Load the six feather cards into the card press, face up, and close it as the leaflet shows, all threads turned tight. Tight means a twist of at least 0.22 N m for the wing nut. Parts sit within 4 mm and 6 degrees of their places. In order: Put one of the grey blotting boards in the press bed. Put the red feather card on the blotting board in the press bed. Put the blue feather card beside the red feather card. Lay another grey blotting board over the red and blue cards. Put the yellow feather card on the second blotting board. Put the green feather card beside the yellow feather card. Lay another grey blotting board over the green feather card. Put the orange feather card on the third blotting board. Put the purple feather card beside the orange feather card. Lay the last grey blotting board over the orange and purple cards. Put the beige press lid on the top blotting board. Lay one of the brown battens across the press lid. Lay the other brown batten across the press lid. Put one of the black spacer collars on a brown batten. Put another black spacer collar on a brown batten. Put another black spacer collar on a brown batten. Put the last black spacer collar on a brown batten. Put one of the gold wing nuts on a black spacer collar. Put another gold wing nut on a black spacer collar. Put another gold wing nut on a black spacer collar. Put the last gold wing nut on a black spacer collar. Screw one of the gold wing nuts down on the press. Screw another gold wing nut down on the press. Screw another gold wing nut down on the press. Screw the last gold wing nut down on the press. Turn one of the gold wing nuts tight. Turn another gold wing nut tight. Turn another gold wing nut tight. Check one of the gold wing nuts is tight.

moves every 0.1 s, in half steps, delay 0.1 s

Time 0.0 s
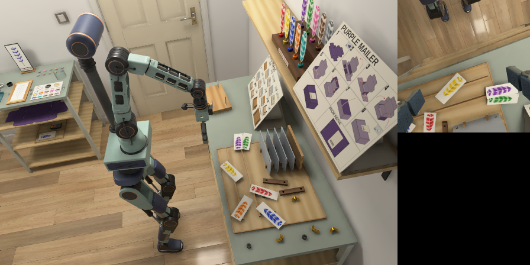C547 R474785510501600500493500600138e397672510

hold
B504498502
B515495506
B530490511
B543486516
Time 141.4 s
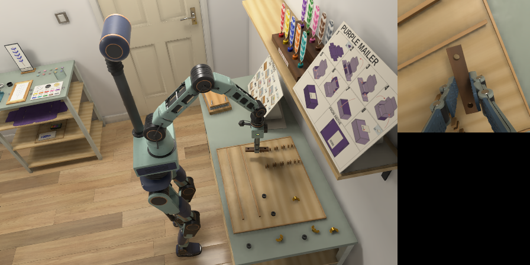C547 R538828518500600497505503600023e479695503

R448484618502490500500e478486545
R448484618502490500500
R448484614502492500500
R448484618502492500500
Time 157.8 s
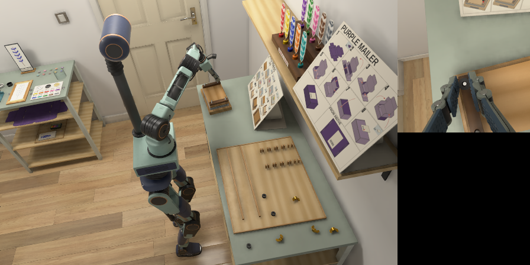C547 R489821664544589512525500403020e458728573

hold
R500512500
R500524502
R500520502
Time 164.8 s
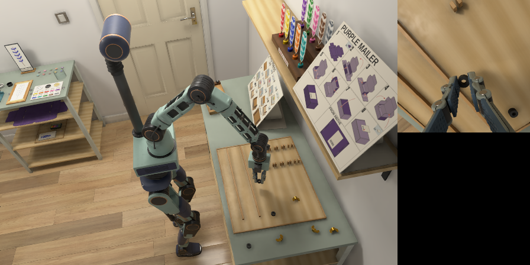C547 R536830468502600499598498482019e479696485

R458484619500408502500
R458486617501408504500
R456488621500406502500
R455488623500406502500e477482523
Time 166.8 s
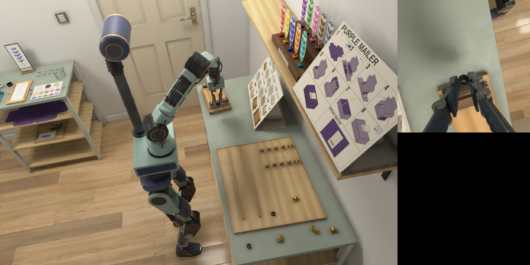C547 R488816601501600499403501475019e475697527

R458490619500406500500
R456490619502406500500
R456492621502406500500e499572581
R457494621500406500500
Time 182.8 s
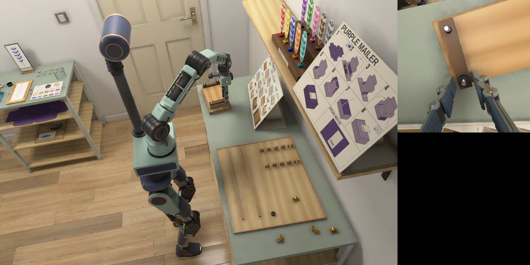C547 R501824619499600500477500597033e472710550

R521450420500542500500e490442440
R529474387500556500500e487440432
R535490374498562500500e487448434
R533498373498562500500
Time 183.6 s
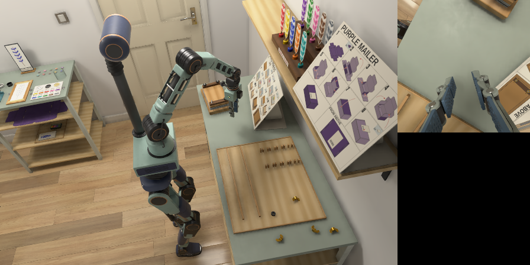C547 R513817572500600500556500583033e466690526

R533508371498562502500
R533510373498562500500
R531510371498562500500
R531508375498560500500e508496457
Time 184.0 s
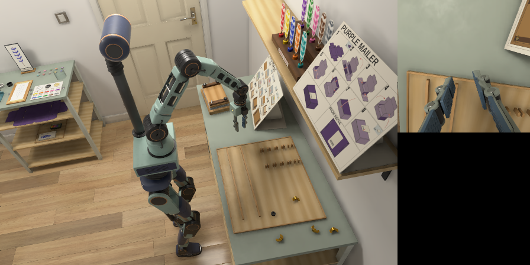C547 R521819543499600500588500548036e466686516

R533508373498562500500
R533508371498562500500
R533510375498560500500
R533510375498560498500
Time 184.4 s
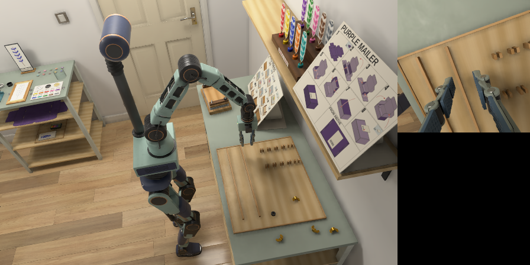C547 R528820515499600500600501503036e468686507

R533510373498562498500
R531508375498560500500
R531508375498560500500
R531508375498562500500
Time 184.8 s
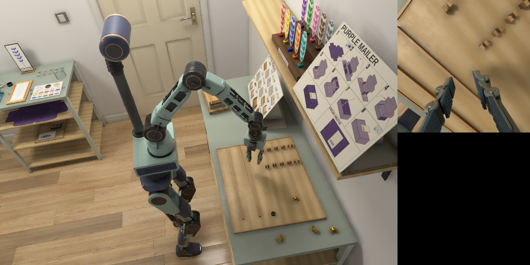C547 R535822487500600500590500457036e473690499

R533510373498562498500e530530454
R533512375500560498500
R531514373500562500500
R531516375498562500500
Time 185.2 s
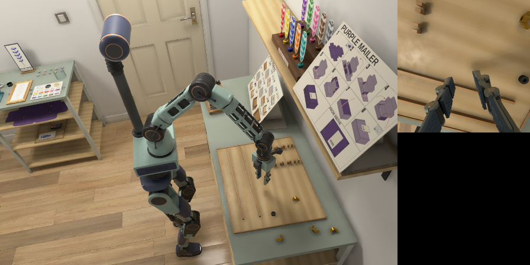C547 R542825459500600501560501420036e480697489

R532520379498560498500
R530524383498558498500
R523526402498548500500
R517522430498536500500
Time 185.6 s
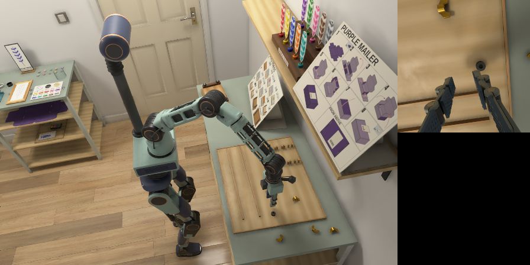C547 R548829433500600500519501402036e489710478

R511512461498520498500
hold
hold
hold
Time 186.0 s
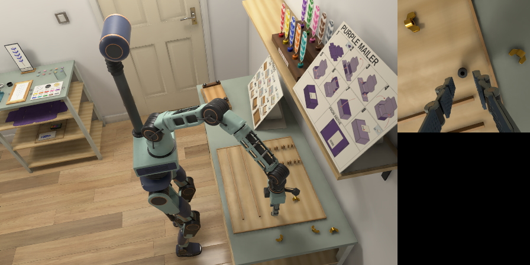C547 R550832425500600500506500400036e492717473

R500524502
R501546504
R501554504498500500500
R500546502
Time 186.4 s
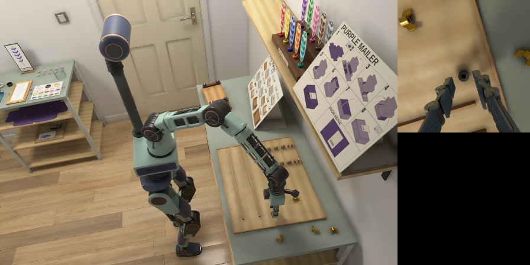C547 R550838426500600500506500400036e493719473

R500526502
R500508500
hold
R500502500500500500472
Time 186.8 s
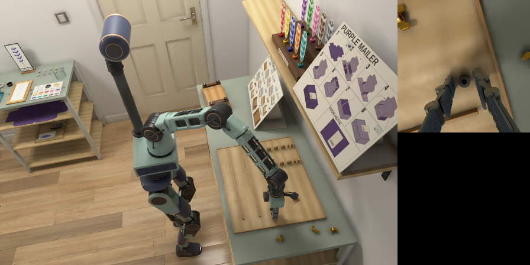C547 R550843426501600499506499400036e494722473

hold
hold
hold
hold
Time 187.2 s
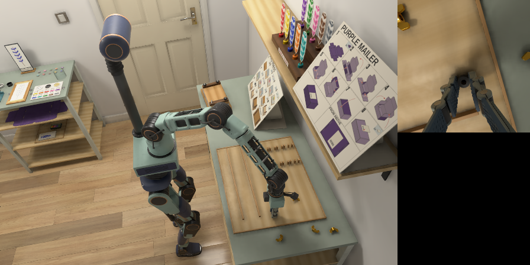C547 R550843426501600499506499400020e494722473

hold
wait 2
R494470515500490500500
R487444535500478500500e474442517
R475448569500462500500
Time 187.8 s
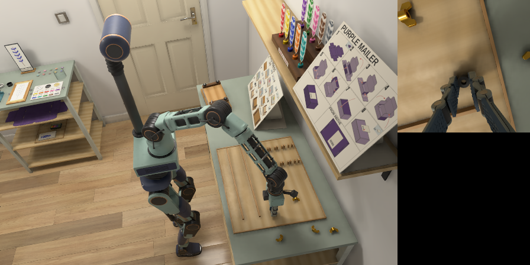C547 R549839428501600499512499401020e494720474

R462474600500448502500
R458486615500442502500
R456488617500442502500
R454488617502440502500
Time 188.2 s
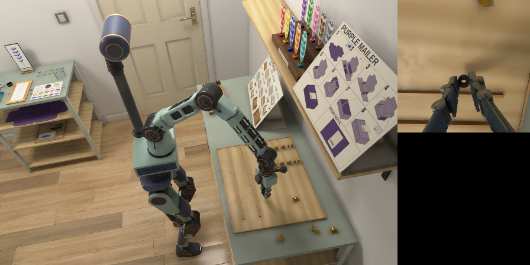C547 R541833450501600499548498412020e486705483

R456488615502440502500
R459488614502442502500
R457488613500444502500
R456488615500442502500
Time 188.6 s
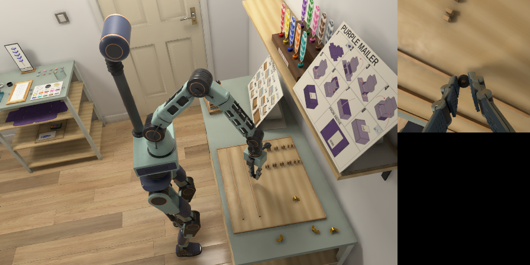C547 R532830476501600499582498443020e478694493

R456488615502442502500e465470532
R456488617502442502500e468474530
R456488615500444502500e469478534
R457488613500444502500e471482536
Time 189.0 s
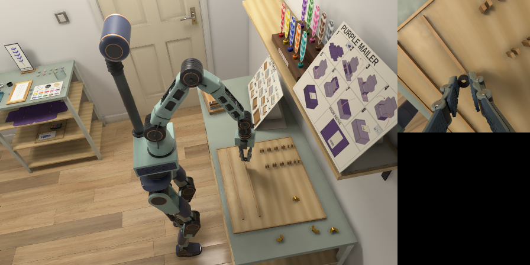C547 R522828501501600499599499483020e470687501

R456488615502442500500
R456488615502442500500
R456488615502442502500
R458488615500442502500
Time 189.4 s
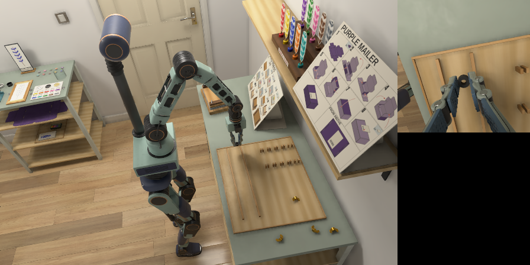C547 R512825527501600499596499528020e464684510

R459488614500442502500
R456488615502442500500
R456488615502442500500
R456488615500442502500
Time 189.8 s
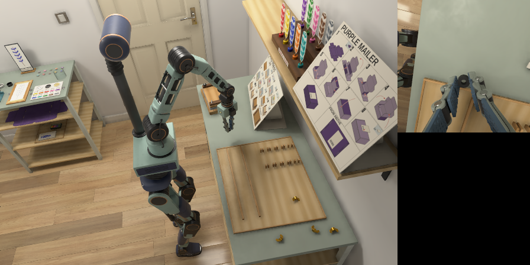C547 R503822553501600499574499567020e459683519

R456488615500442502500
R456488615502442500500e504514533
R456488615502442500500
R456488617502442502500
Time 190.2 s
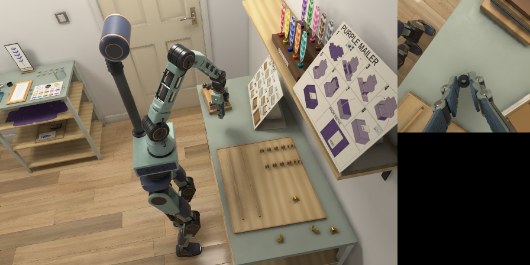C547 R493819578501600499538500592020e459685527

R454488617502442502500
R456488615502442500500
R459490608502446500500
R466500588500456500500
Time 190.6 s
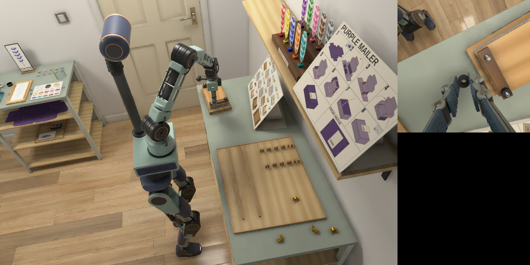C547 R483817603501600499495501600020e460691538

R476510561500468500500
R488510531502482500500
hold
hold
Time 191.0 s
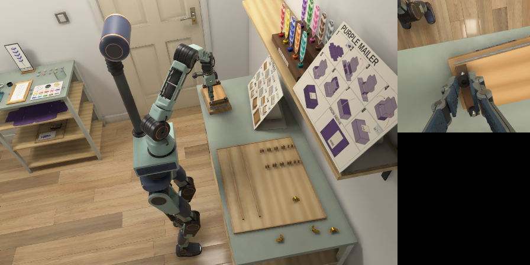C547 R479818615501600499475501597020e461697546

hold
R500504498499502506500
R503506496501502510500
R503506496
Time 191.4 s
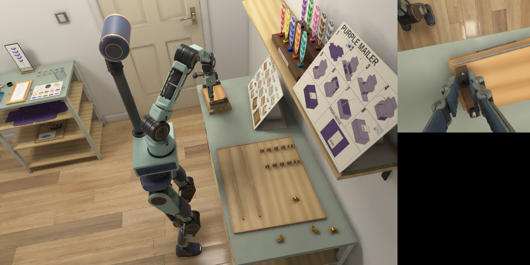C547 R479818614498600499476500597020e462697545

R500504498
R498506500
R500508500
R502508500
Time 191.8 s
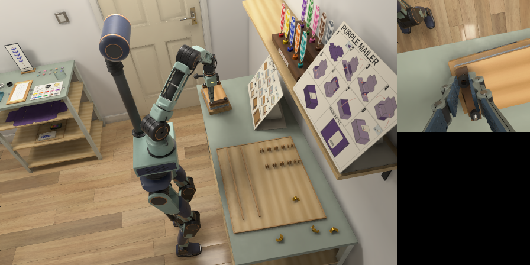C547 R479820614496600500476499597020e463698545

R500508500
R500508500
R500508500
R500506500
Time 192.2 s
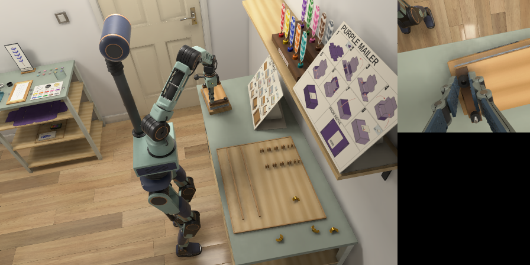C547 R479821614496600500476499597020e464699546

hold
hold
hold
R500512500
R500524500
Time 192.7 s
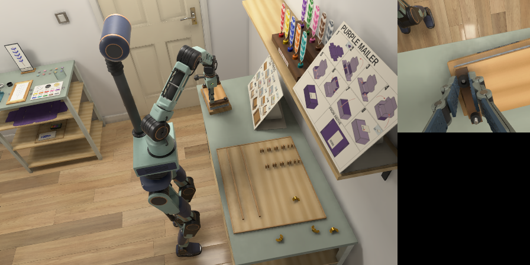C547 R479822614496600500476499597020e464699546

R500520500
R500506500500500500513
hold
hold
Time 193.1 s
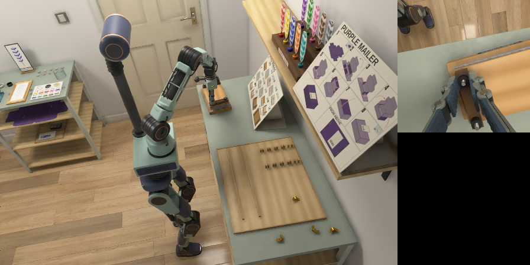C547 R479825614496600500476499597023e465701547

hold
hold
hold
R506470483498504500500
R514444459496508497503
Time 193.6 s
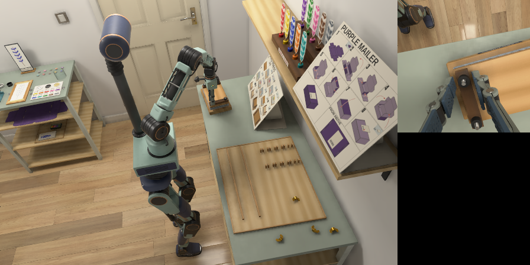C547 R479825614496600500476500597033e465701547

R525448423495512495500e485450444
R535474392495514493505
R543492379493516493500
R543500375493518493500
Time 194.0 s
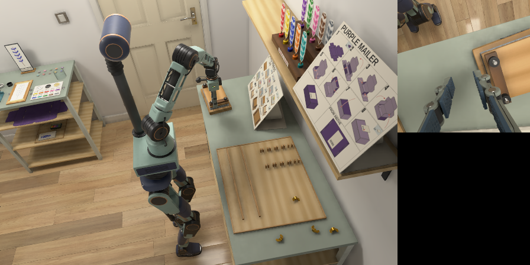C547 R486816595500600497486503599038e461691536

R541504378493518493500
R541506378493516493504
R541508374493516491500
R541508374493518491500
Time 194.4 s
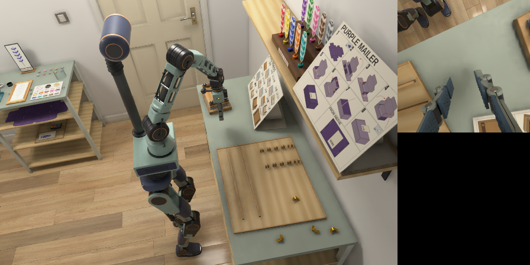C547 R495817568505600492499508600042e457684525

R541508376493518491500
R541508378493518491504
R540508380493516491500e501494466
R541508378495516491500
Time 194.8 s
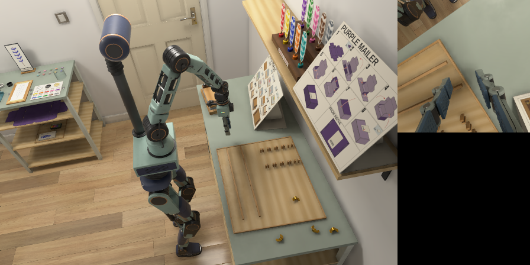C547 R504819541510599487513511599046e455680517

R541510376495516491500
R541508378495516489504
R541508378493516489500
R543508379495518489500
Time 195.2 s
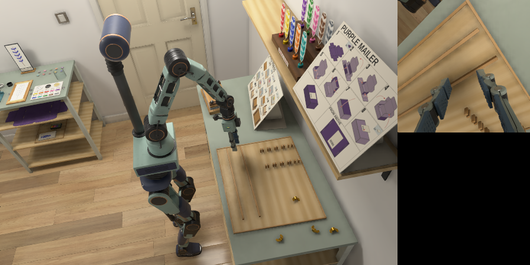C547 R512821513515597483526513596050e456679509

R543508379495518489500
R543506379495516489504
R540506380495516489500
R543508377496516487500
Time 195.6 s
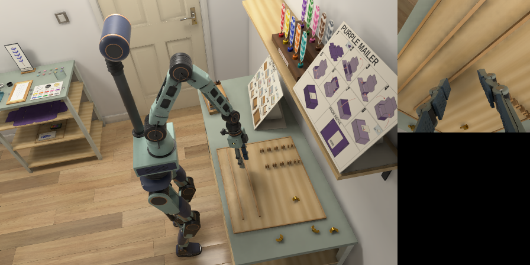C547 R521823486520596478539513591054e460681503

R541508378496516487500
R541508378495516489500
R543508377498516488500
R543508379498514488500
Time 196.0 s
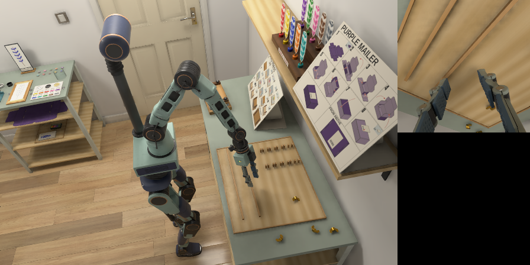C547 R530825459524593473551511585054e467685495

R540508380498514488500
R543508377498516488500
R543512377498516488500
R543516379498516486500
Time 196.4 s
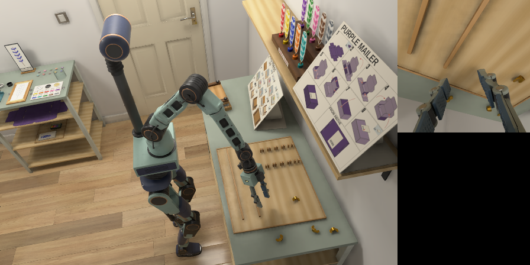C547 R539827432529591469561507579054e472691481

R542520381498516486500e518548426
R539524386498514488500e514552425
R533524406500512488500e514548441
R525520433499508490500e511538461
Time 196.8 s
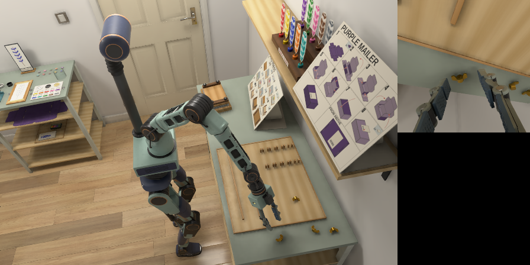C547 R547831406533588465570502571054e476702464

R515510466
R507504491
hold
hold
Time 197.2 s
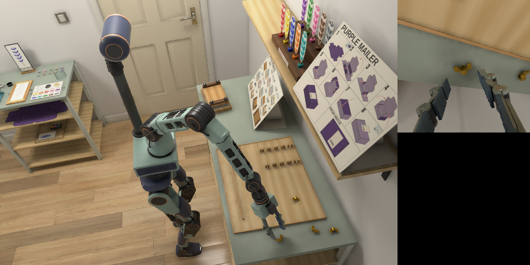C547 R550833399535587464572500569054e477707458

R506520499500504500500
R511542493500508500500
R511550491500508498500
R509540493498506498500
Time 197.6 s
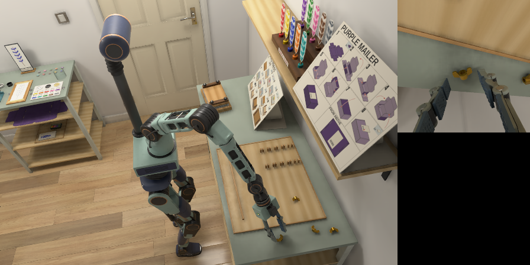C547 R551839398533587463574500567054e481711459

R505522495
hold
R500500500
R500500502500500500470
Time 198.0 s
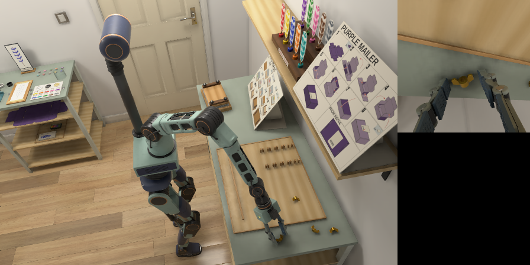C547 R552843397533586461576500565054e485716460

hold
R500500500
hold
hold
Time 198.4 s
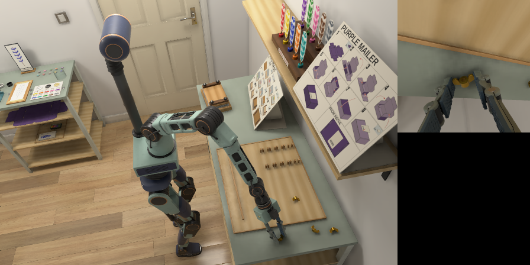C547 R552843398533586461576500565037e485716460

hold
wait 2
R496466516504500503500
R491434537507502505500
R482434574513502508500
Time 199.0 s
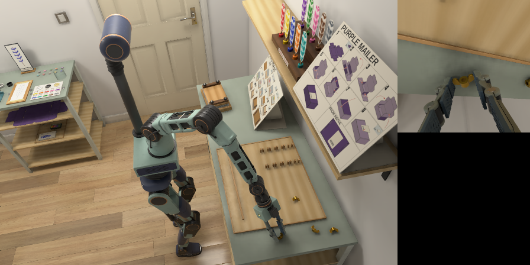C547 R552839400533587463576499565037e484714460

R474458605519500511500
R471472623521500511500
R471480629521502511500
R470486633520502513500
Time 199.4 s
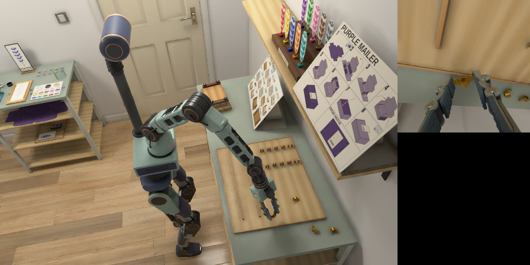C547 R546830423526593474577496564037e475700464

R471490629520500513500e480472517
R471492627520502513500e480478511
R469492627520502513500
R470492631520502513500
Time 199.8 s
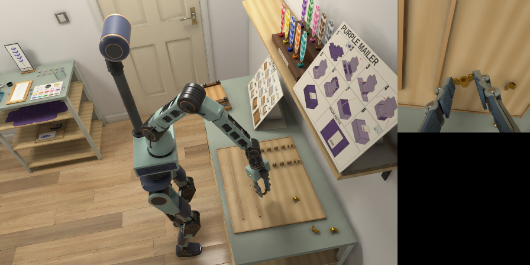C547 R540827451518598487578494562037e471694470

R471492629521502511500
R471492629521502511500
R469492629520502513500
R470492631520500513500
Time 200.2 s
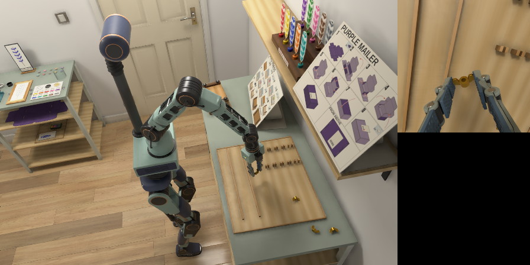C547 R533825479510600501580491560037e469690476

R471492629520500513500e505500511
R471492627520502513500e509502509
R471492627520502513500e513504512
R469490629520502513500e514508514
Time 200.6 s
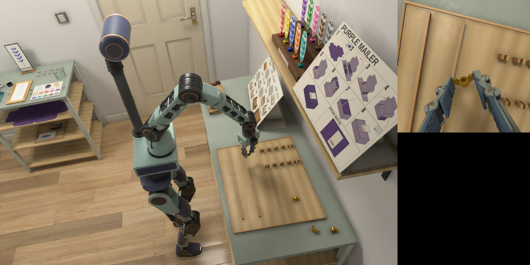C547 R527823508500599516581491558037e469689480

R469490629518502513500e516510516
R471490627518502513500
R473490630520502513500
R471490629520502513500
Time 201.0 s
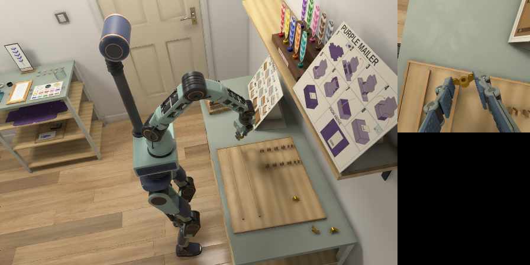C547 R520821536491595529583491555037e473691484

R471490627518502513500
R471492627518500513500
R471490627520500513500e538534519
R471490629520502513500e538538521
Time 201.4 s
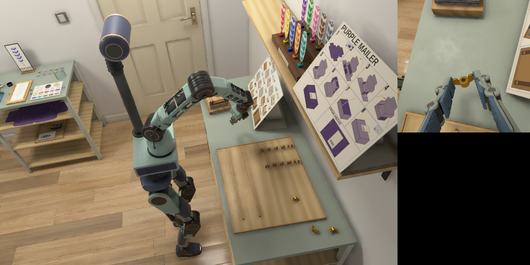C547 R514819564482589542584492554037e479695490

R471490627518502513500e536538529
R471490629518502513500
R473490626518502513500
R473490624518502513500
